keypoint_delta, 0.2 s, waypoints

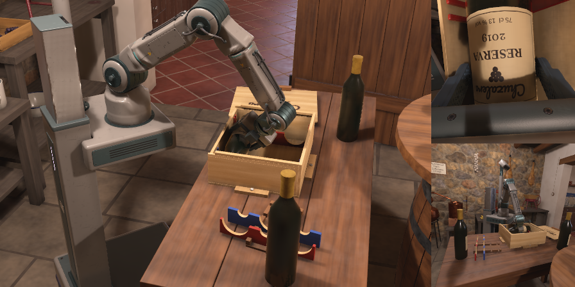R 85 857 1504, -47 67 58, 71 67 -20, 79. Base. Camera 913, 0 50 86, 100 0 0

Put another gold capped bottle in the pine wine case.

R508487488501500502502500501 B500500500
